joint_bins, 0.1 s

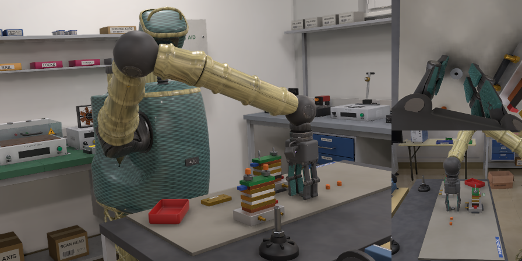R joints 125 20 58 107 -61 -65 -14, 666 39 28, 0 1 -100, -100 8 0, 42. Torso joints 407. Camera 1482 -972 410, -78 61 -15, 62 78 -6

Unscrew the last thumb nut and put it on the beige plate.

131 128 128 128 131 127 134 97 128
